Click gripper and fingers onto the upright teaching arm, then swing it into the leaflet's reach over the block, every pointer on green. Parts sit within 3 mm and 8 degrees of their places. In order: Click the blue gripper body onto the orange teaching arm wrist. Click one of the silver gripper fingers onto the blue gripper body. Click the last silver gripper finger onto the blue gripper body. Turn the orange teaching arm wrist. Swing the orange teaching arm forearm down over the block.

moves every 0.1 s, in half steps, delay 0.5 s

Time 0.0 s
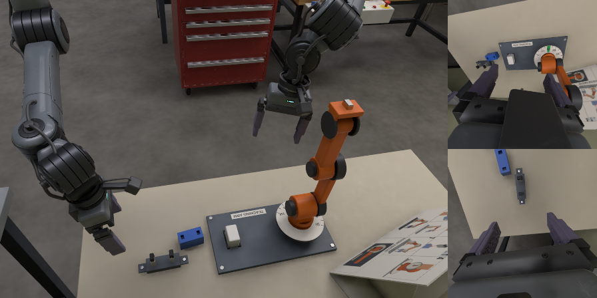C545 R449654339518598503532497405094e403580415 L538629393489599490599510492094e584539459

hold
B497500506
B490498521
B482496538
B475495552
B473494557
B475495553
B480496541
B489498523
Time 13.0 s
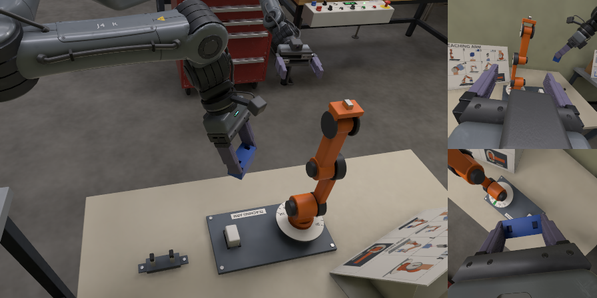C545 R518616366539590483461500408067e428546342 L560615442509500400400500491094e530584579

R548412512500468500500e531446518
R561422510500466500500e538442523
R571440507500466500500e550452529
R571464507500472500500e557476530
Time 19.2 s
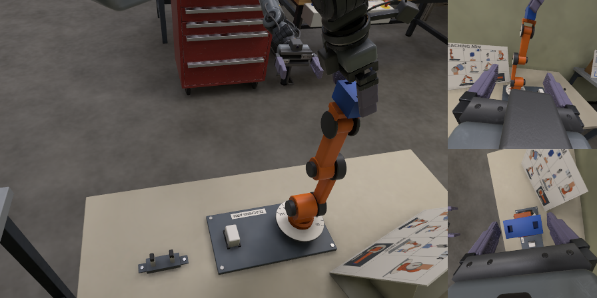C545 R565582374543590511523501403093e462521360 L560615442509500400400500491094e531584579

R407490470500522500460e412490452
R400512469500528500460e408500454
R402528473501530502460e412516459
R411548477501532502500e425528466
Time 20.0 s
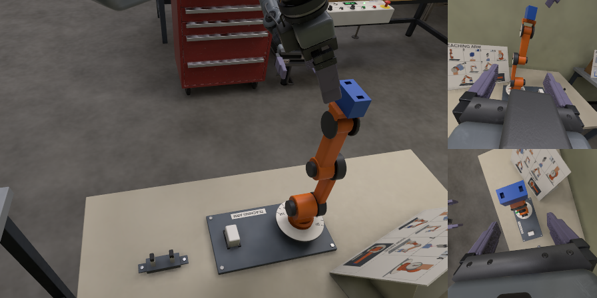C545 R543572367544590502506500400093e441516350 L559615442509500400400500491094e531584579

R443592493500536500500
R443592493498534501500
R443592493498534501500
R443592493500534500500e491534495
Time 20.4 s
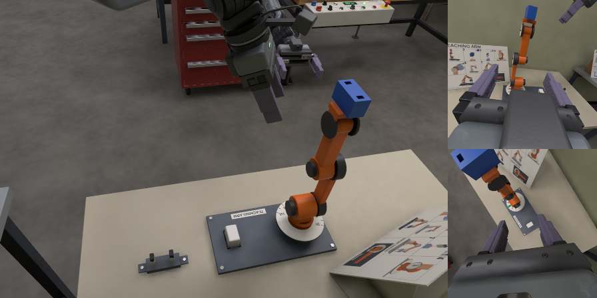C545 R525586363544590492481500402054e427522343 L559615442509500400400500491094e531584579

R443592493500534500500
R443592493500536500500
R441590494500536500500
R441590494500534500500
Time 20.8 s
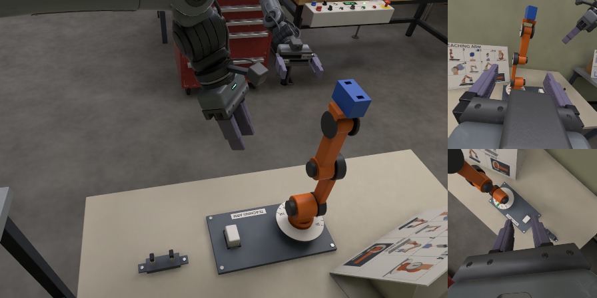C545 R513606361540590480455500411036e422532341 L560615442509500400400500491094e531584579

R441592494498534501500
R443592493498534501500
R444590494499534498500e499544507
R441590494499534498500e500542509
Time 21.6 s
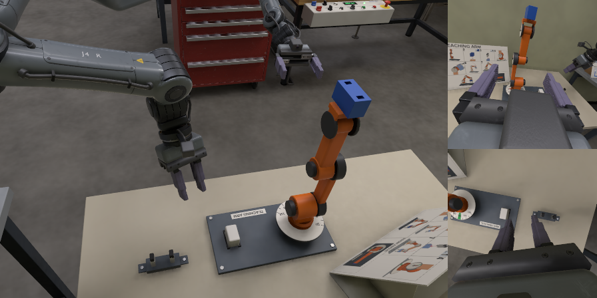C545 R486649358522589461414499449036e419554341 L560615442509500400400500491094e531584579

R491570473500508500500e509524509
R500550478
R503532483
R501516493
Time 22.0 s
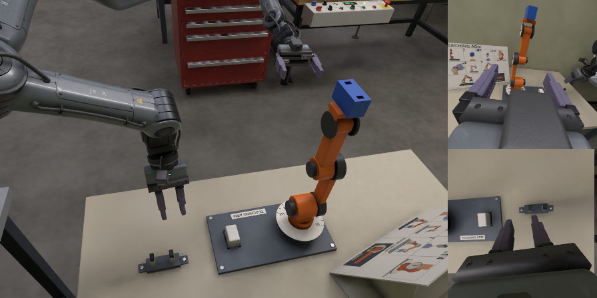C545 R474670355513589456404499471036e419564344 L560615442509500400400500491094e530584579

hold
hold
hold
R503516492
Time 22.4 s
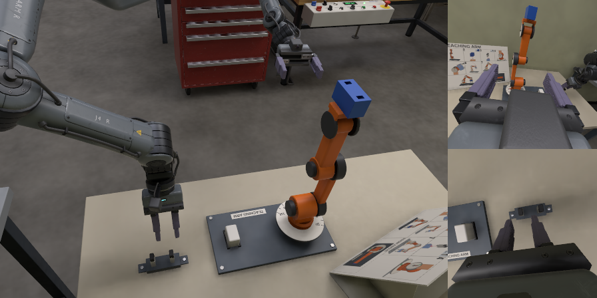C545 R472684350510589456403499476036e421569345 L560615442510500400400500490094e530584579

R506532486499502498500
R509542482
R509542482
R506532486
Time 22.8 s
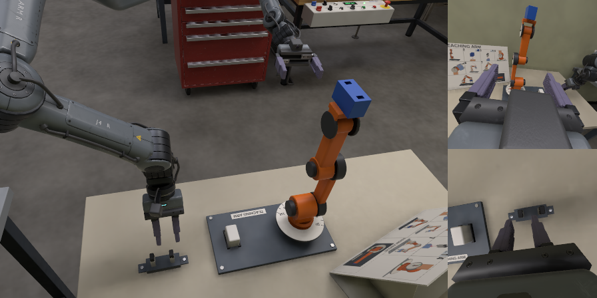C545 R472685350510589456403499476036e420569346 L560615442509500400400500491094e530584579

R503520492
R500510496
hold
hold
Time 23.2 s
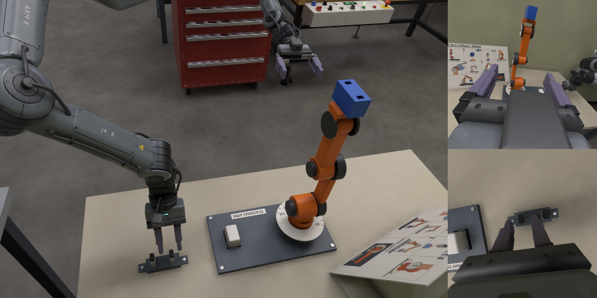C545 R474693346510589455403500477036e423573348 L560615442510500400400500490094e530584579

R500500500500500500464
hold
hold
hold
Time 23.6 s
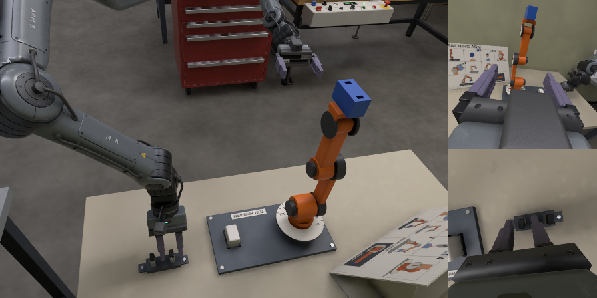C545 R474696345510589455403500477036e424574348 L560615442509500400400500491094e530584579

hold
hold
hold
hold
R500484500
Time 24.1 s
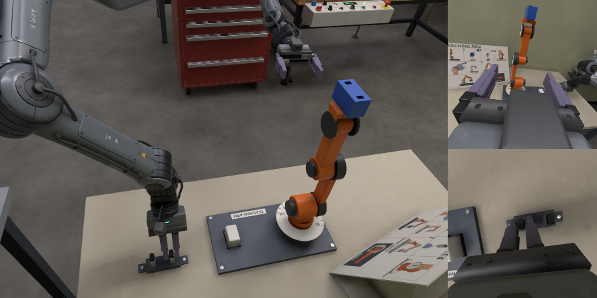C545 R474696345510589455403500477011e424574348 L560615442509500400400500491094e530584579

R502466499
R504446498500498500500e488466484
R507428501500496500500e484458481
R520414504500488500500e482454482
R535408507500478500500e485450483
R546408511500472500500e493448486
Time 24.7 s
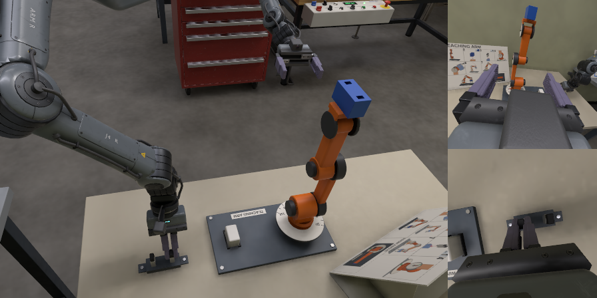C545 R475695345511589455403500477011e424573348 L560615442509500400400500491094e530584579

R550408511501470502500
R550408511501470502500
R550408511500468500500
R551410513500468500500
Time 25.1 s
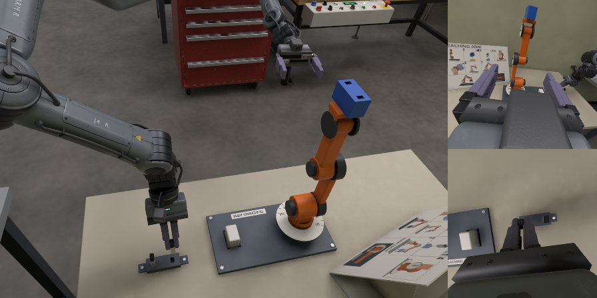C545 R477680345513589456404500472011e420565344 L560615442509500400400500491094e531584579

R551410513500470500500e501454493
R551408513500470500500e504450496
R550406511500468500500e500454500
R548408512500468500500e503456496
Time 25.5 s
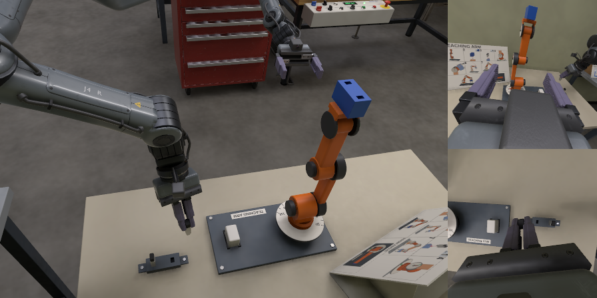C545 R488657348523589461414500449011e418551341 L560615442509500400400500491094e530584579

R549410514500468500500e507454501
R549410514500468500500
R551408513500468500500
R548408512500470500500
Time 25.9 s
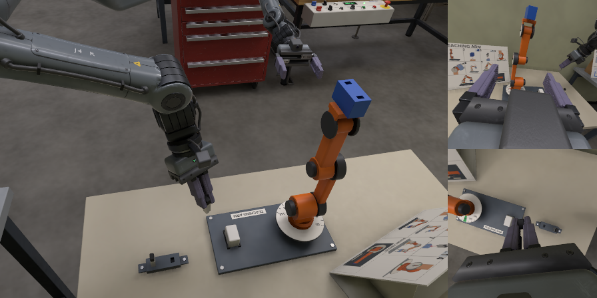C545 R499636351532589467429500430011e418541340 L560614442509500400400500491094e530584579

R548408512500470500500
R549408514500468500500
R549408514500468500500e519454511
R547408514500468500500
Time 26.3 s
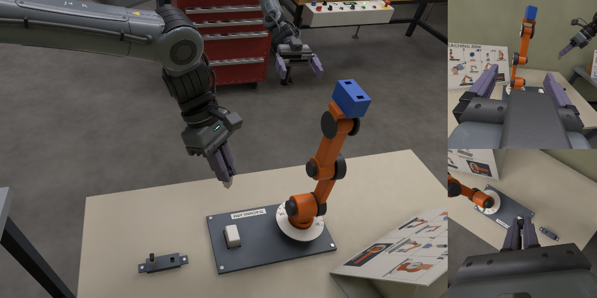C545 R510616354539589476448500415011e419532341 L560614442509500400400500491094e531584579

R549408514500468500500
R552412514500470500500
R557416516500470500500
R570428519500470500500
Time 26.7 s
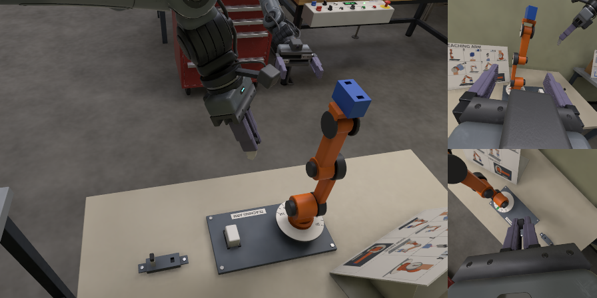C545 R521596357544589486470500405011e423523342 L560615442509500400400500491094e531584579

R583448519500472500500
R594470523500474500500
R597490524499478498500
R586502520499484498500
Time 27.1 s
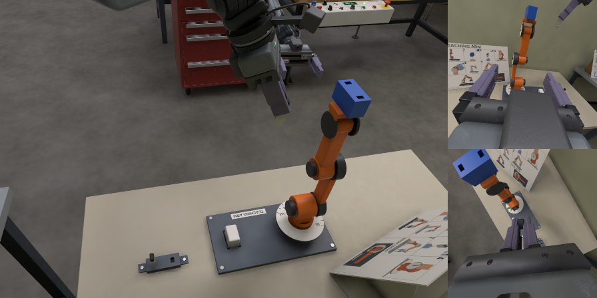C545 R532576360546589497493500400011e430514346 L560615442510500400400500490094e530584579

R570508515500490500500
R547506510499494498500
R530504507499496498500
R514504502
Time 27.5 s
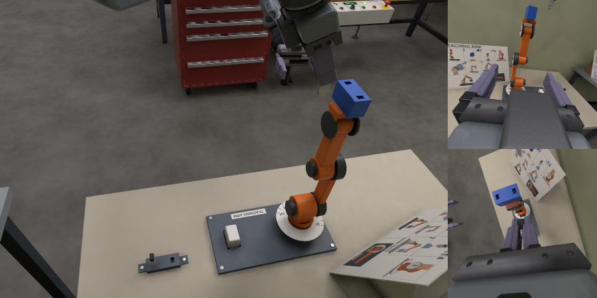C545 R548566364545589506512500401011e443510353 L560615442510500400400500490094e530584579

R504502500
hold
hold
R500506500501498502500
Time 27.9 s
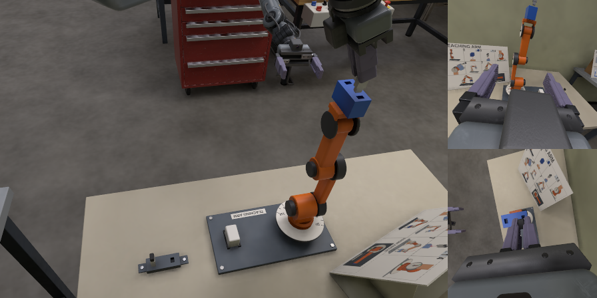C545 R563567368545589510521500402011e458510361 L560615442510500400400500490094e530584579

R500512500
R500514500
R499512498
R501510497
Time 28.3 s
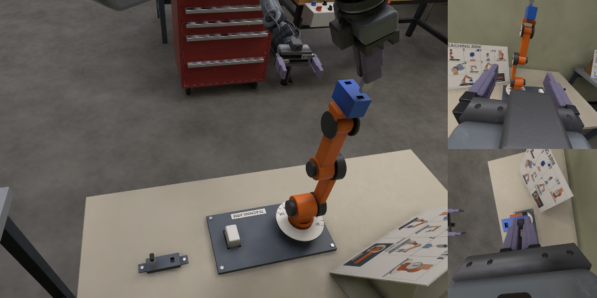C545 R565568368545589510522500402011e460510363 L560615442509500400400500491094e530584579

R502510499
hold
hold
hold
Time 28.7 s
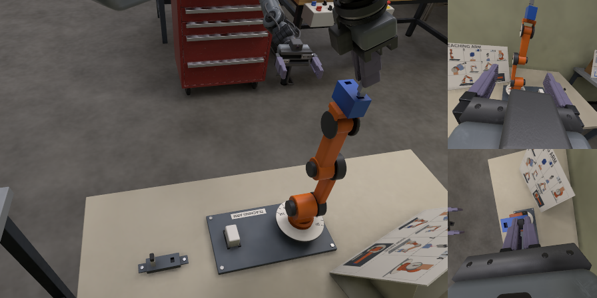C545 R565570368544589511523500403011e460512362 L560615442509500400400500491094e531584579

R498506501
R498514501
R496516502501500502500
R496518500500500504500
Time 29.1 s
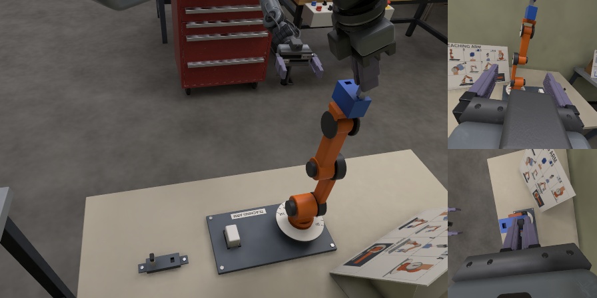C545 R565572368544589511523500403011e460512362 L560615442509500400400500491094e531584579

R494522501
R492526502498500505500
R492526502
R492524502
R495512503502500504500
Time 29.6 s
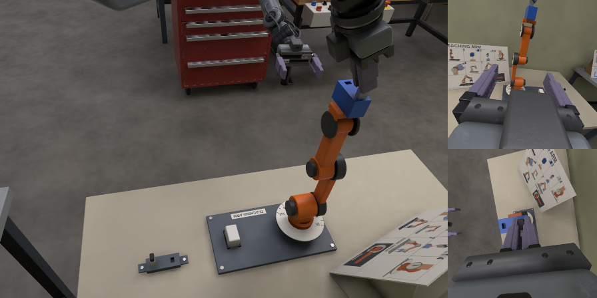C545 R565573368544589511523500403011e460513361 L560614442509500400400500491094e531584579

R499502503501500502500
R499500503
hold
hold
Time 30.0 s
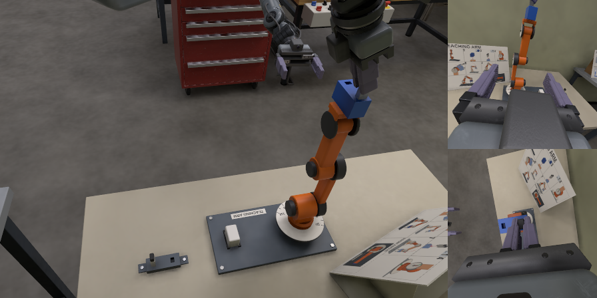C545 R565573368544589510523500403011e460513361 L560614442509500400400500491094e530584579

R501496502500500500500
R503492501
hold
hold
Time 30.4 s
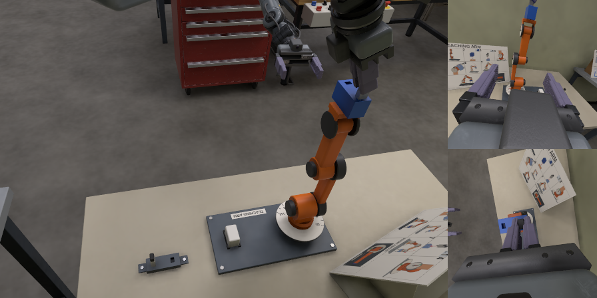C545 R565573368544589511523500403011e460513362 L560615442509500400400500491094e531584579

hold
hold
hold
R501496502
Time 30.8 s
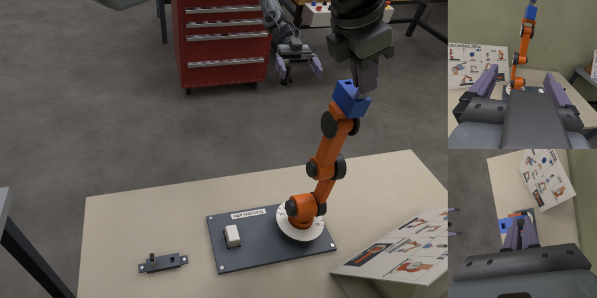C545 R565573368544589510523500403011e460513362 L559615442509500400400500491094e531584579

R500500500500500500523
hold
hold
hold
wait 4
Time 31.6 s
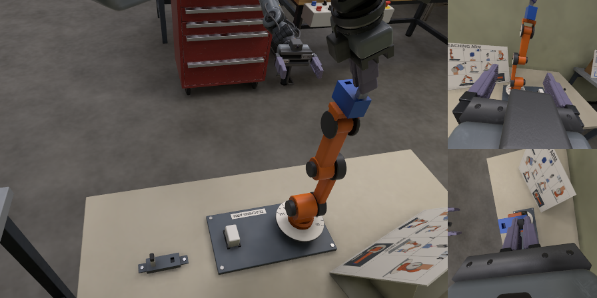C545 R565573368544589510523500403011e460513362 L560615442509500400400500491094e531584579

R495484498
R486464498
R470448493500502500500e470466493
R451446486500508500500
R423466480500516500500
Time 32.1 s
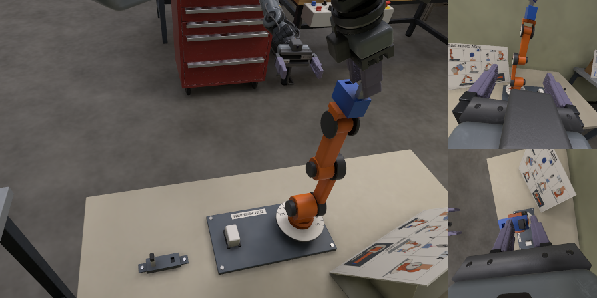C545 R565573368544589510523500403034e460513362 L560615442509500400400500491094e531584579

R403492476500522500503
R396514476501526502500
R400528478501530502500
R409548483501532502500
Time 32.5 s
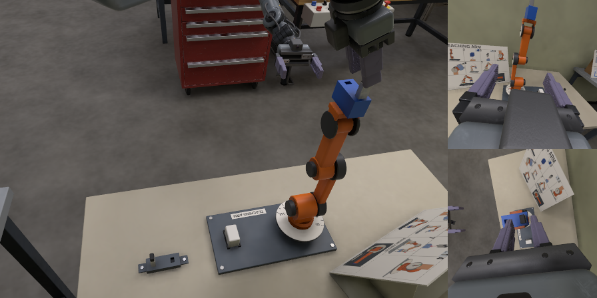C545 R562566367544589510522500403034e457509361 L560615442509500400400500491094e531584579

R418566487500532500500
R426582490500532500500
R436588492501532502500e455534482
R439590494501532502500e464532486
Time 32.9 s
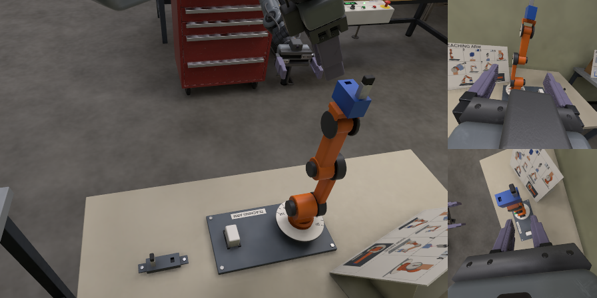C545 R540564362545589502504500400034e434510349 L559615442509500400400500491094e531584579

R439590494500530500500e470538488
R439592494500530500500e472540489
R439590494500532500500e476536492
R439592494500532500500
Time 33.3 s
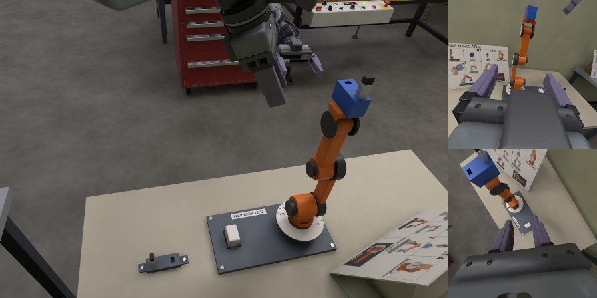C545 R524576359545589492482500402037e423516344 L560615442509500400400500491094e531584579

R439592494500532500500
R437590495500530500500
R437590495500530500500
R437590495501532502500
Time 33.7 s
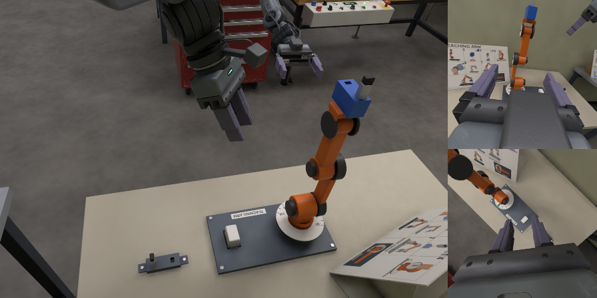C545 R509599358541589481457500410037e414526341 L560615442509500400400500491094e531584579

R437590495501532502500e495536498
R439590494498532501500e500538500
R437590495498532501500e500540500
R437592498500532500500e496542502
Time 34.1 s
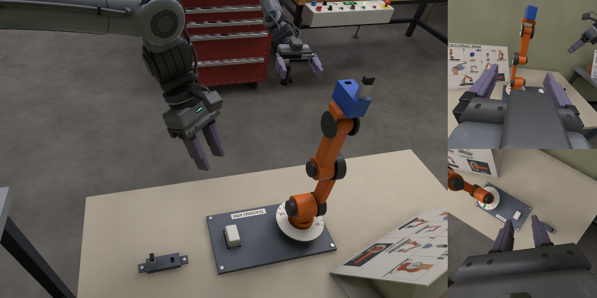C545 R497616356536589472439500421037e411533340 L560614442509500400400500491094e531584579

R437590495500530500500
R437590495500530500500
R439590494500530500500
R448594490500528500500
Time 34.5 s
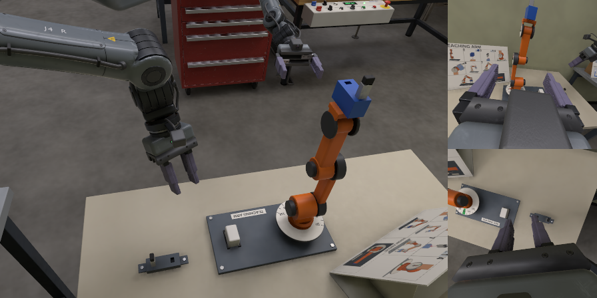C545 R484636355528589465421500438037e410542340 L560615442509500400400500491094e531584579

R458594483500522500500e507540510
R475586477500514500500e506536508
R490570476499508498500e498538510
R498552479e497530508
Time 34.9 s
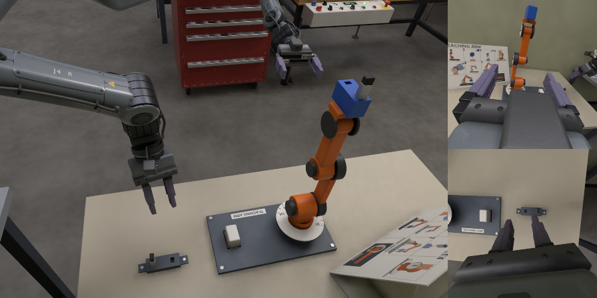C545 R468659354517589458408500462037e408555341 L560615442509500400400500491094e531584579

R502532486
R505516491
hold
hold
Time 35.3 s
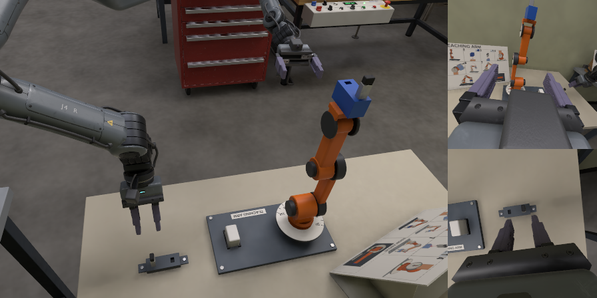C545 R460679350510589456403499476037e409564343 L560615442509500400400500491094e531584579

hold
R503514492
R504532485
R505542482
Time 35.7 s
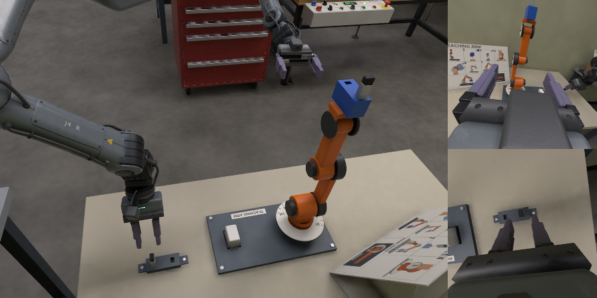C545 R461685347511589456403500476037e410566344 L560615442509500400400500491094e531584579

R506542481
R506532486
R504520489
hold
